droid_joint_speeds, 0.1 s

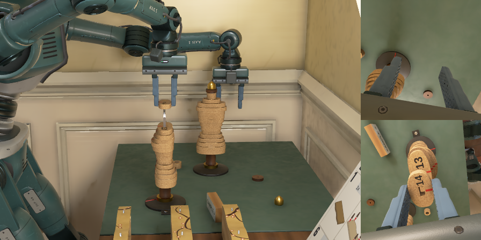R joints 121 34 -121 107 112 -72 154, 430 -142 283, -1 0 -100, -100 2 1, 32. L joints 74 13 -55 36 -124 95 105, 639 211 181, 0 0 -100, 100 -3 0, 55. Torso joints 435. Base. Camera 416 -1600 644, 4 96 -27, 100 -4 0

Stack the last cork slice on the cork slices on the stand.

[-0.04, -0.02, -0.01, -0.01, -0.03, 0.03, 0.01, 0.74, 0.00, 0.00, 0.00, -0.02, 0.00, -0.01, -0.01, 0.50, 0.000, 0.000, 0.000, 0.00]
